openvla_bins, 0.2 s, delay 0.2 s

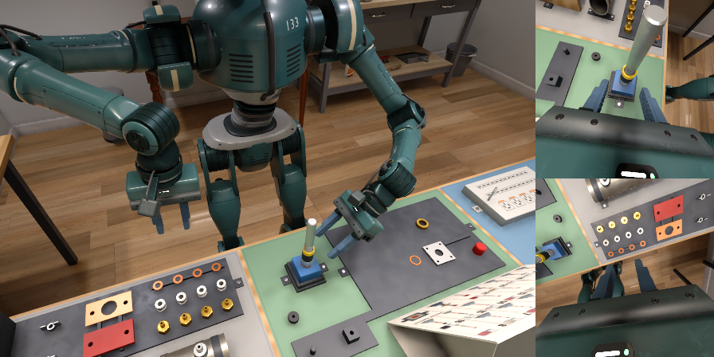R -175 84 607, -5 74 67, -96 15 -24, 36. L 136 148 757, -66 69 29, -35 -63 69, 55. Base. Camera 1539, 0 -74 -68

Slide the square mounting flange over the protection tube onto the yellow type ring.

128 128 128 128 128 128 82 164 130 137 128 129 128 177 128 128 128
